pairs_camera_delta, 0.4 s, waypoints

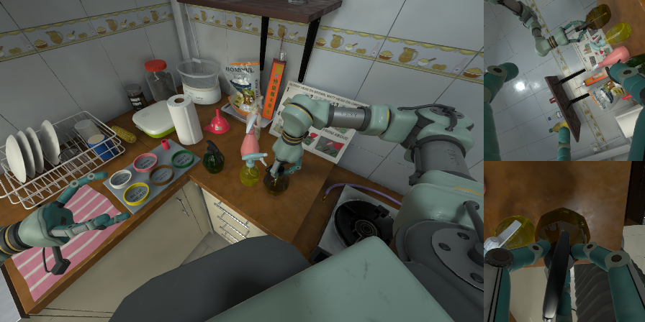R 138 30 645, -4 63 77, 27 75 -60, 31, tips 0 -28 147, 15 9 145, -22 12 146. L -304 98 423, 89 -34 31, -1 66 75, 121, tips 0 68 147, 59 -34 147, -59 -34 147. Base. Head -22 49. Camera 672, 0 -66 -75

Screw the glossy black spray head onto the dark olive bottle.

R: position x=+21 y=+19 z=+32 rotation rx=+0.8 ry=-3.7 rz=-3.6 grip=-15 thumb thumb_x=+0 thumb_y=+21 thumb_z=-9 index index_x=-4 index_y=-10 index_z=-4 middle middle_x=+16 middle_y=-19 middle_z=-12 | L: position x=-22 y=+2 z=-16 rotation rx=+0.1 ry=+0.3 rz=+0.0 grip=+1 index index_x=+0 index_y=+0 index_z=+0 middle middle_x=-1 middle_y=+0 middle_z=+0 | base forward=+0 left=+0 turn_left=+0.0
